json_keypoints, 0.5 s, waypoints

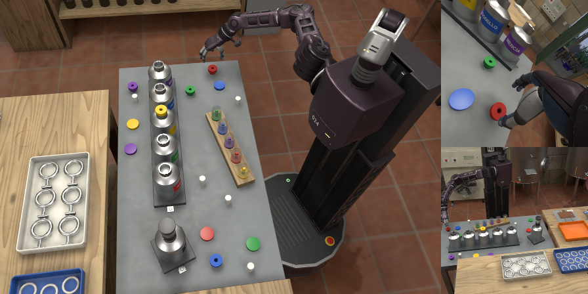R 166 -625 98, 0 1 -100, 95 -32 0, 64, tips 13 1 104, 20 78 106, 6 78 105, -8 34 56, -18 33 50. Base. Camera 715 400 1250, -27 -45 -85, -88 47 4
{"arm": {"points": [166.2, -625.9, 218.3, 126.5, -611.2, 98.4, 206.0, -638.4, 98.2], "thumb": [12.5, 1.0, 104.2], "index": [20.1, 77.7, 105.7], "middle": [5.6, 77.6, 105.3], "ring": [-8.4, 34.1, 55.6], "little": [-18.0, 32.7, 50.0]}, "base": [0.0, 0.0, 0.000]}

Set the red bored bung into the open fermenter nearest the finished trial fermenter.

{"arm": {"points": [160.9, -636.5, 189.9, 121.2, -621.3, 70.0, 200.0, -651.3, 69.8], "thumb": [12.5, 0.7, 104.6], "index": [20.0, 77.9, 105.6], "middle": [5.5, 77.8, 105.3], "ring": [-8.4, 34.2, 55.6], "little": [-17.6, 32.7, 49.5]}}
